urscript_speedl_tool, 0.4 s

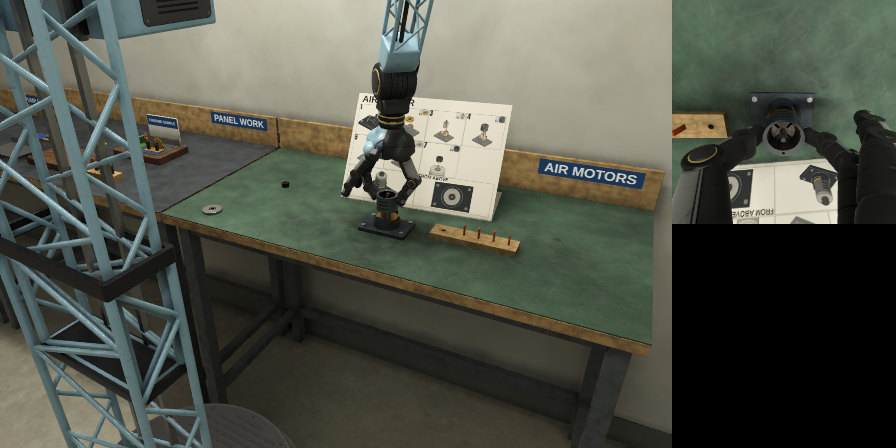R 113 531 1153, -3 100 3, -86 -4 51, 47, tips 0 -37 175, 30 99 175, 0 33 178, -30 99 175. Camera 625, -1 47 88, 100 2 0

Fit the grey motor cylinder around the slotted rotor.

speedl(in_tool([0.000, -0.001, 0.022, 0.00, 0.00, 0.00]), a=5)
rq_move(202)
set_thumb([0.000, 0.000, 0.000])
set_index([0.000, 0.000, 0.000])
set_middle([0.000, 0.000, 0.000])
set_ring([0.000, 0.000, 0.000])
